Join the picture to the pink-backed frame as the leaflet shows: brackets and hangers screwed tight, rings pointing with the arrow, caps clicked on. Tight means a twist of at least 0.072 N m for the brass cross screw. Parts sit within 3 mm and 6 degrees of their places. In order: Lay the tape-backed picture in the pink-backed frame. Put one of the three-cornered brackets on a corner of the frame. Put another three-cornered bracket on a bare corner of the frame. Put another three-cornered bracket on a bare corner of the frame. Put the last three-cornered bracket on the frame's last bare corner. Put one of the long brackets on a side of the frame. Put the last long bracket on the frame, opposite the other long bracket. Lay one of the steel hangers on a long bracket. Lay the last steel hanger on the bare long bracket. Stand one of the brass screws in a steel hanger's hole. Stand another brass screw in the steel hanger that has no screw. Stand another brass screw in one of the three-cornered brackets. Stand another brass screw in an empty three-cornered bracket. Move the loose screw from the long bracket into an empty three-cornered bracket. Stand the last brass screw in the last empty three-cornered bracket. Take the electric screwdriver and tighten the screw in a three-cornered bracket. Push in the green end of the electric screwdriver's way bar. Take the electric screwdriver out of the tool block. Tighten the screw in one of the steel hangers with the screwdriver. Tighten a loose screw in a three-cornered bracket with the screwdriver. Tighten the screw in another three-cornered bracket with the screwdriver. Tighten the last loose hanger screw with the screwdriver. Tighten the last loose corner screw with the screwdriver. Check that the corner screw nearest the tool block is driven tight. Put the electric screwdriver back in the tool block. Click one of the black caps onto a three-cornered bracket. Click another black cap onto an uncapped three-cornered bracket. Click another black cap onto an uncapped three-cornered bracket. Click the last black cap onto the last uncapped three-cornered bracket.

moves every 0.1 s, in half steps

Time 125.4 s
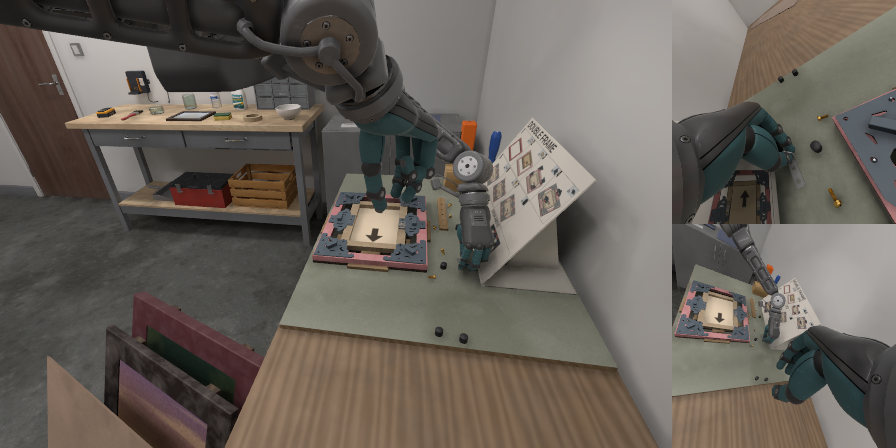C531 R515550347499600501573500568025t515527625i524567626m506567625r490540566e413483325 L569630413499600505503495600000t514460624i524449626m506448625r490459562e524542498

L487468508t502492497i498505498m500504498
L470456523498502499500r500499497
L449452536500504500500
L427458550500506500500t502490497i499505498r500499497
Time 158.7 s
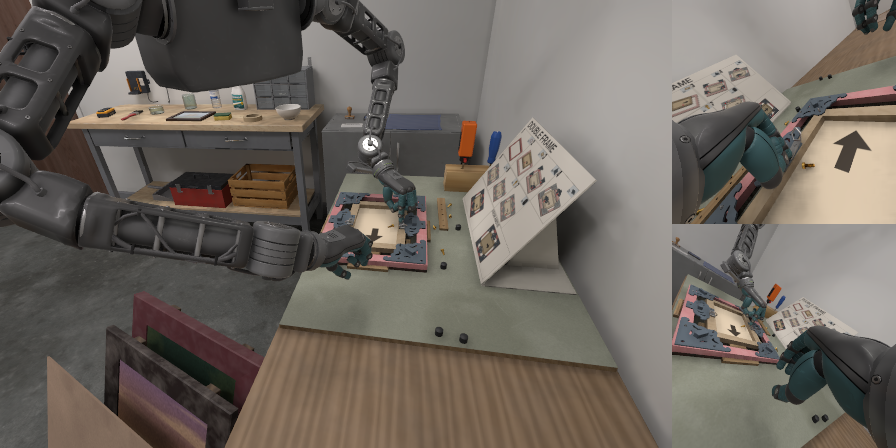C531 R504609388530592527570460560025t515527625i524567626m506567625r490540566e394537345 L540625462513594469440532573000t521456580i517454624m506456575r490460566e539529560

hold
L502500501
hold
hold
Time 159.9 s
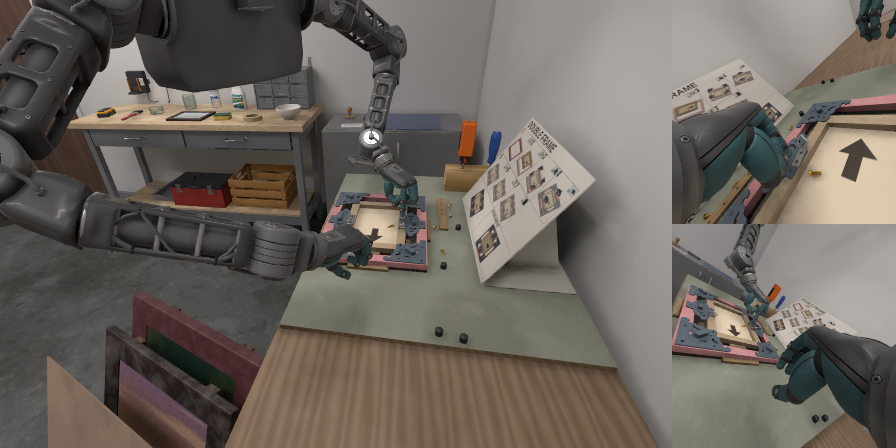C531 R504609388530592527570460560025t515527625i524567626m506567625r490540566e394537345 L541620462513594469440532573000t521456580i518453624m506456575r490460566e541525561

hold
hold
hold
hold
L499508502
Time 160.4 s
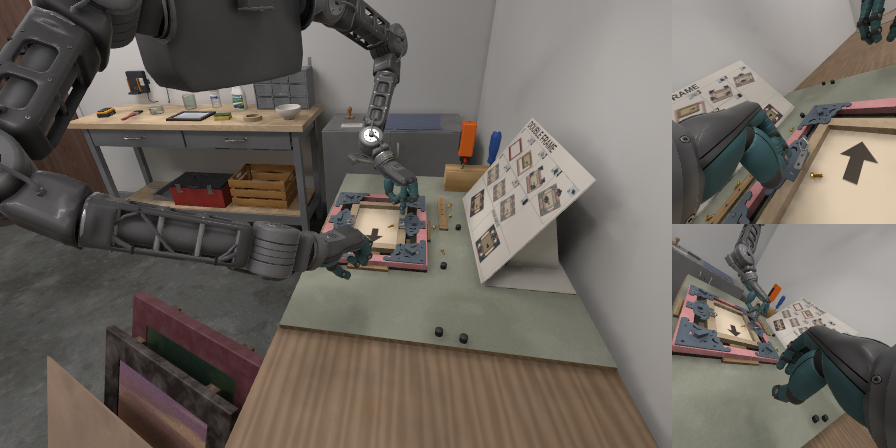C531 R504609388530592527570460560025t515527625i524567626m506567625r490540566e394537345 L541619462513594469440532573000t521456580i518453624m506456575r490460566e541524561

L498518503
L496522502
L497522501
L499516502
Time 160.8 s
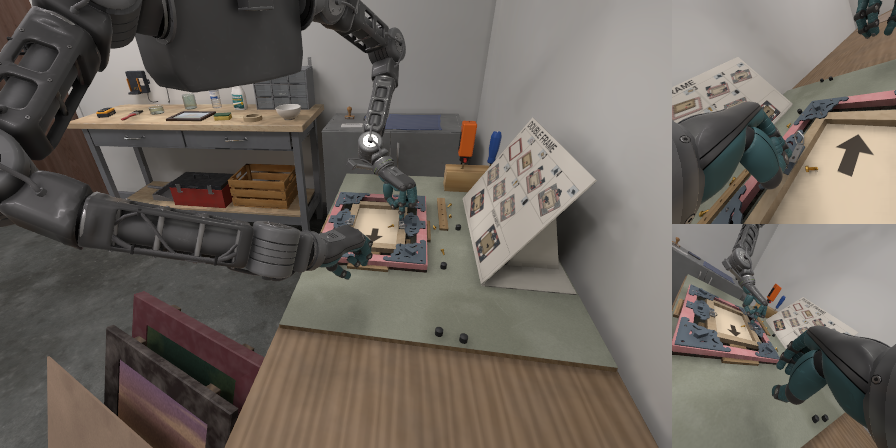C531 R504609388530592527570460560025t515527625i524567626m506567625r490540566e394537345 L540624462513594469440532573000t521456580i518453624m506456575r490460566e540527561

L499512502
L500506500
L500506500
L502504501
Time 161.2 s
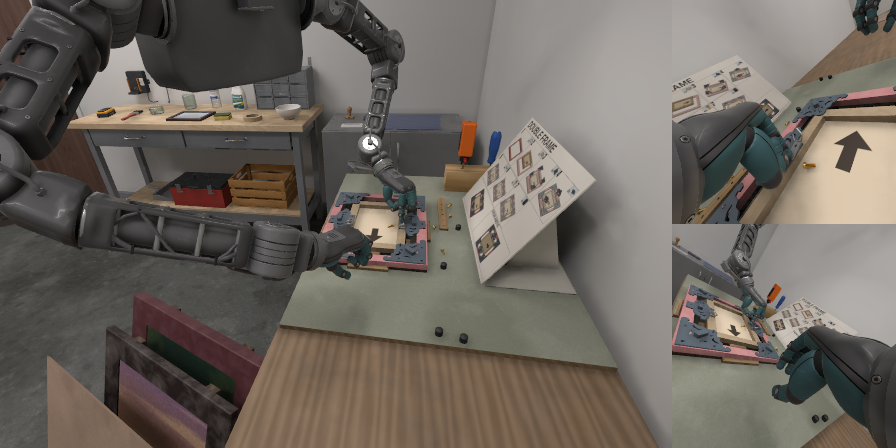C531 R504609388530592527570460560025t515527625i524567626m506567625r490540566e394537345 L540625462513594469440532573000t521456580i518453624m506456575r490460566e539528560

L502504501
hold
L501500498
L502500497i499499500
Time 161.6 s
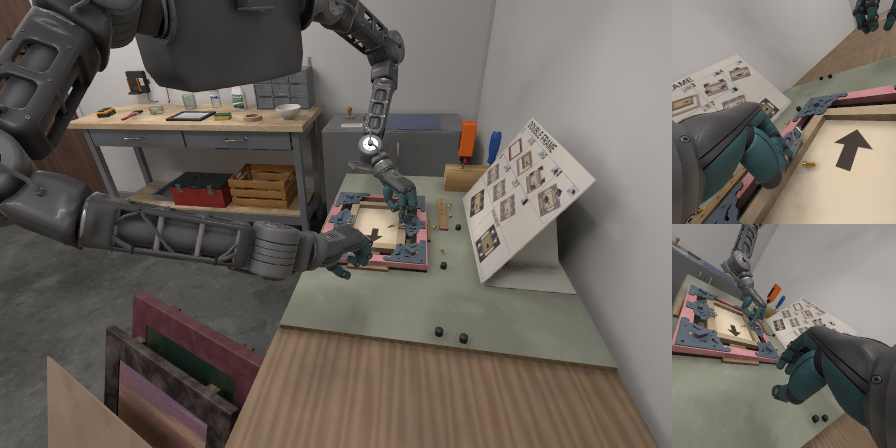C531 R504609388530592527570460560025t515527625i524567626m506567625r490540566e394537345 L541625462513594469440532573000t521456580i518453624m506456575r490460566e539528560

L504500498
hold
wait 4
Li500498501
hold
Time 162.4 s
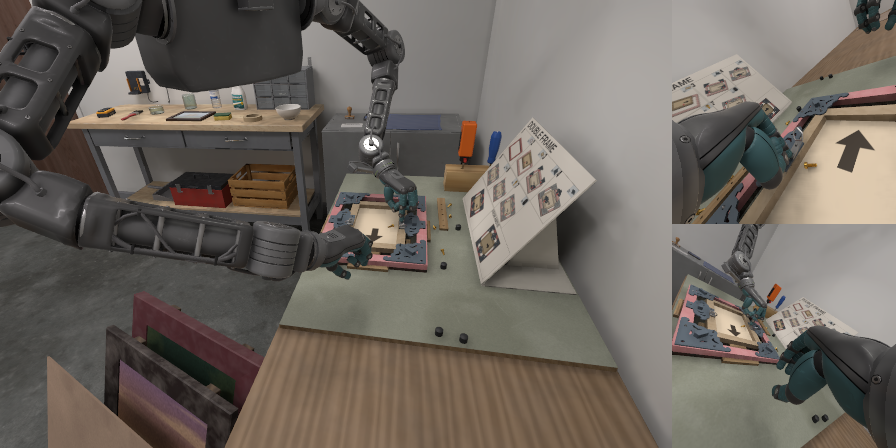C531 R504609388530592527570460560025t515527625i524567626m506567625r490540566e394537345 L541625462513594469440532573000t521456580i518454624m506456575r490460566e539528560

hold
hold
Li499499500
hold
L501502498
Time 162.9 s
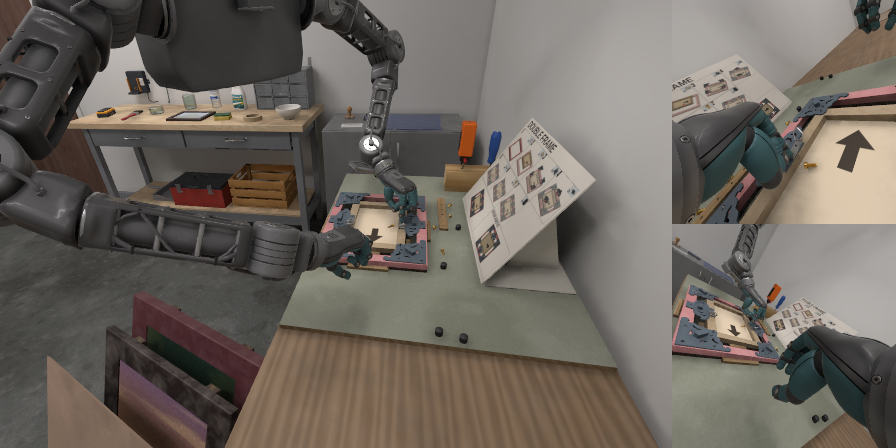C531 R504609388530592527570460560025t515527625i524567626m506567625r490540566e394537345 L541625462513594469440532573000t521456580i517454624m506456575r490460566e539528560

hold
Li500498501
hold
L503502499
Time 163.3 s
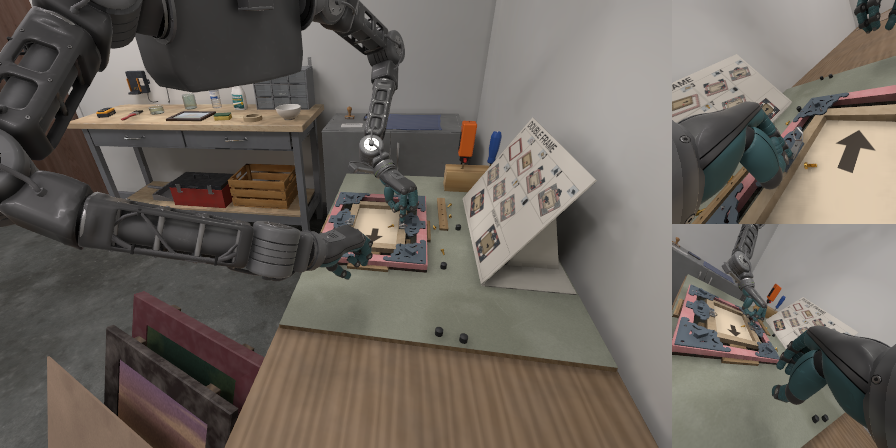C531 R504609388530592527570460560025t515527625i524567626m506567625r490540566e394537345 L541625462513594469440532573000t521456580i518453624m506456575r490460566e539528560

Li499498501
L503502499
Li499497501
hold
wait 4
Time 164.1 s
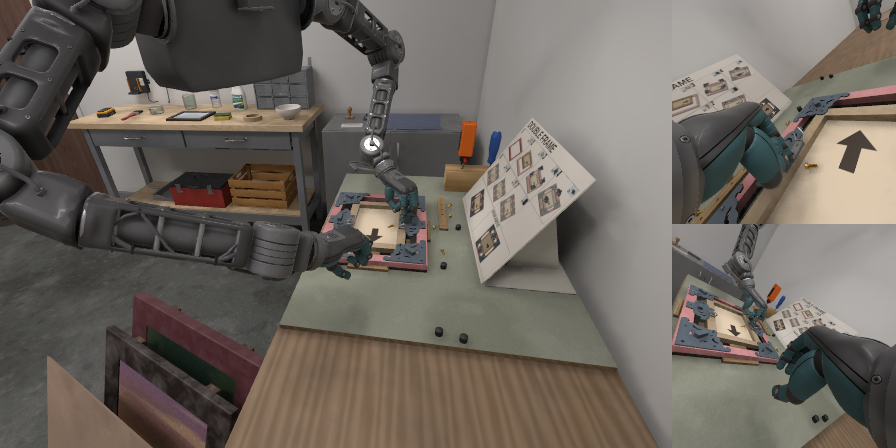C531 R504609388530592527570460560025t515527625i524567626m506567625r490540566e394537345 L542626462513594469440532573000t521456580i517451625m506456575r490460566e539528560

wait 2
L500500500
L500498500i500499500
L498496499
L497496498
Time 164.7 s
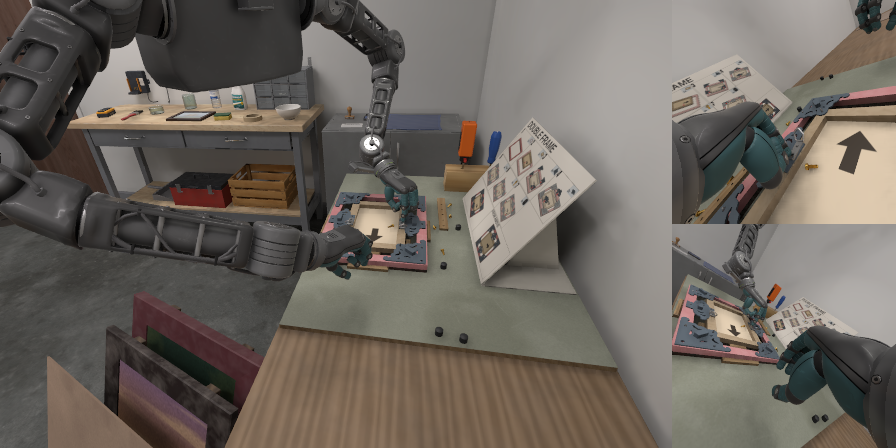C531 R504609388530592527570460560025t515527625i524567626m506567625r490540566e394537345 L541625461513594469440532573000t521456580i517451625m506456575r490460566e539528560

L495498497i500502500
L495502497i500501500
L496504499i500501500
L497504501
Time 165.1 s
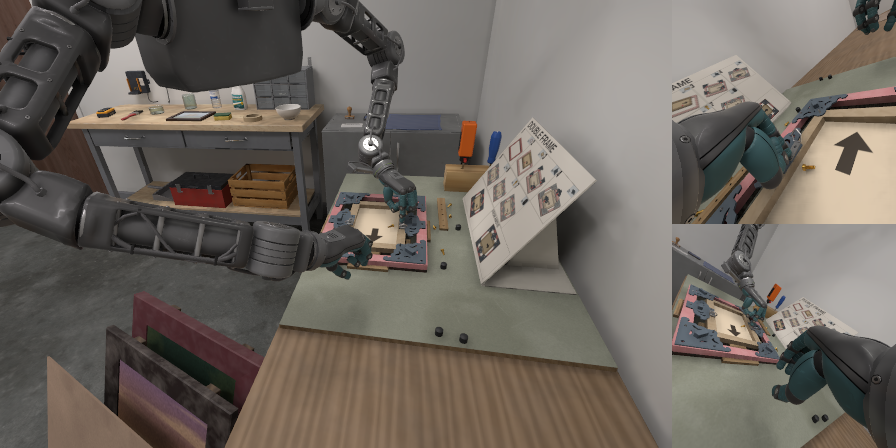C531 R504609388530592527570460560025t515527625i524567626m506567625r490540566e394537345 L540625461513594469440532573000t521456580i517452625m506456575r490460566e539529560

L500504500
hold
L503502499
L503502499
hold
L503502499
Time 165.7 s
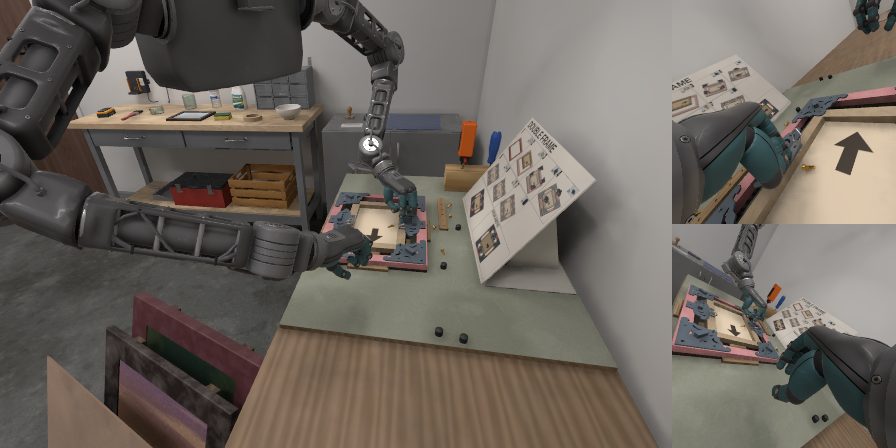C531 R504609388530592527570460560025t515527625i524567626m506567625r490540566e394537345 L541625461513594469440532573000t521456580i517453624m506456575r490460566e539529560

hold
hold
hold
L502502501
hold
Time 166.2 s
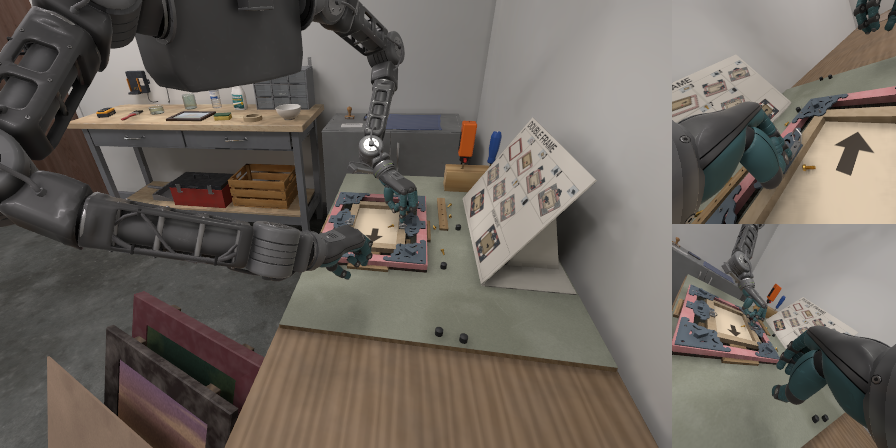C531 R504609388530592527570460560025t515527625i524567626m506567625r490540566e394537345 L541625461513594469440532573000t521456580i517453624m506456575r490460566e539529560

Li500498501
hold
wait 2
L503502499
hold
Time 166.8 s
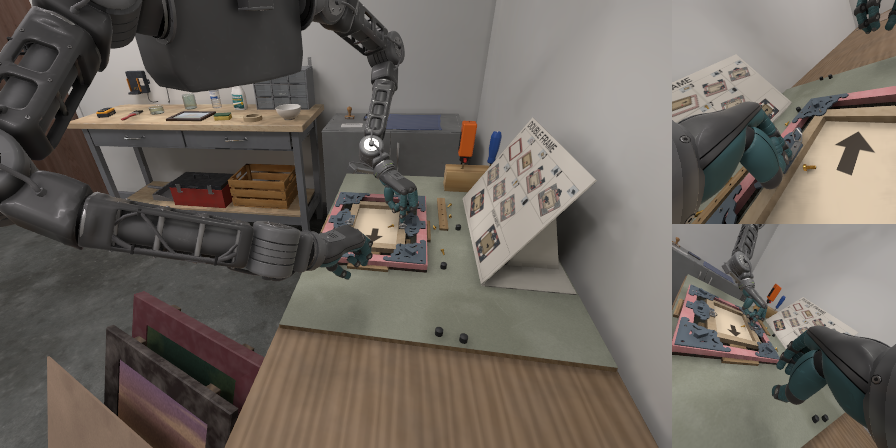C531 R504609388530592527570460560025t515527625i524567626m506567625r490540566e394537345 L541626461513594469440532573000t521456580i518453624m506456575r490460566e539529560

L503502499i499498501
L503502499
hold
hold
Li500499500
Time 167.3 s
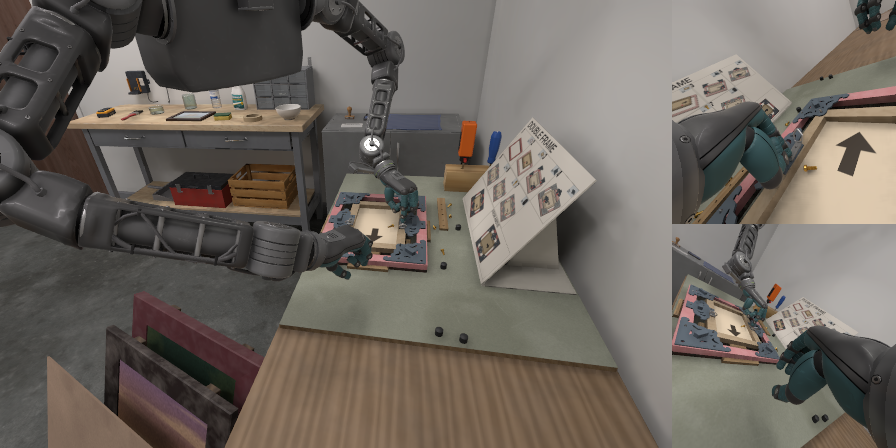C531 R504609388530592527570460560025t515527625i524567626m506567625r490540566e394537345 L541625461513594469440532573000t521456580i517452624m506456575r490460566e539529560

hold
hold
hold
Li499499501
hold
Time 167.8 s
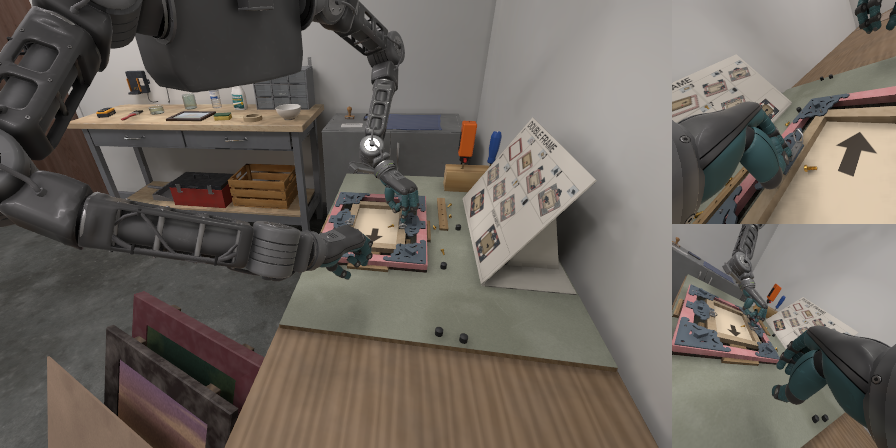C531 R504609388530592527570460560025t515527625i524567626m506567625r490540566e394537345 L541625461513594469440532573000t521456580i517452624m506456575r490460566e539529560

Li499500500
Li500501500
hold
hold
L502500501i499499500
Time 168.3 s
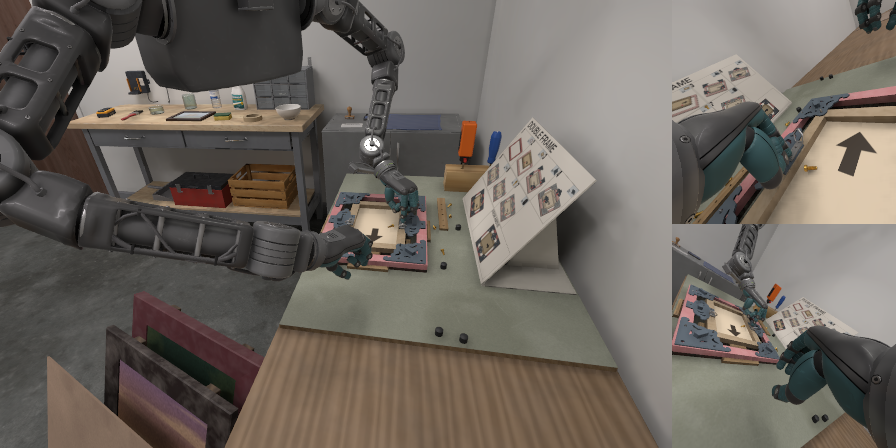C531 R504609388530592527570460560025t515527625i524567626m506567625r490540566e394537345 L541625461513594469440532573000t521456580i517452625m506456575r490460566e539529560

L500498500
L502496497
L503494492i500501500
L507494486
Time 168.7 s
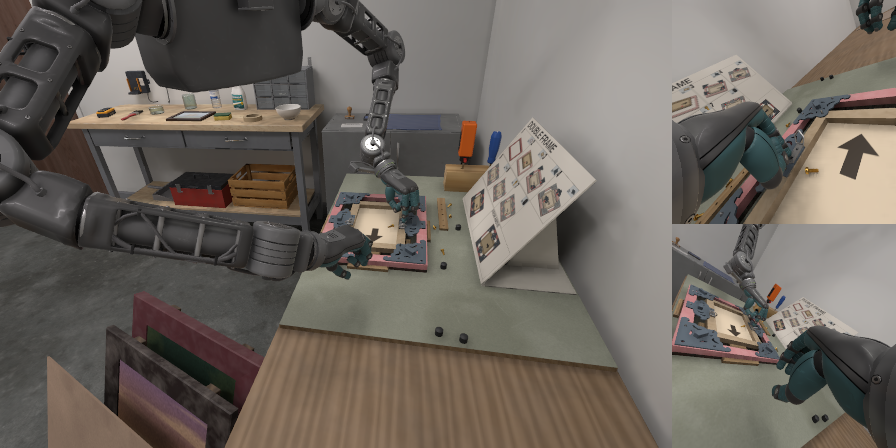C531 R504609388530592527570460560025t515527625i524567626m506567625r490540566e394537345 L542625460513594469440532573000t521456580i517452625m506456575r490460566e539529560

L510496482i500501500
L511498481
L510498482
L510500482
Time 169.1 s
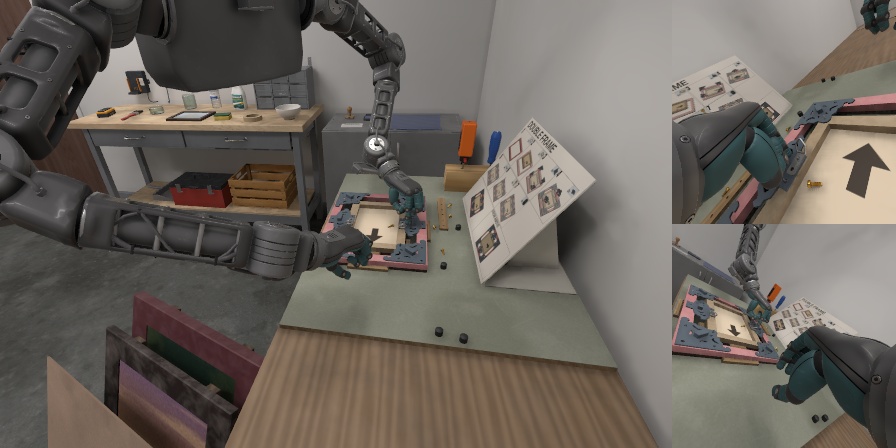C531 R504609388530592527570460560025t515527625i524567626m506567625r490540566e394537345 L544624456513594469440532573000t521456580i517452625m506456575r490460566e539530558

L510500482
L508502481
L504502483
L501502488
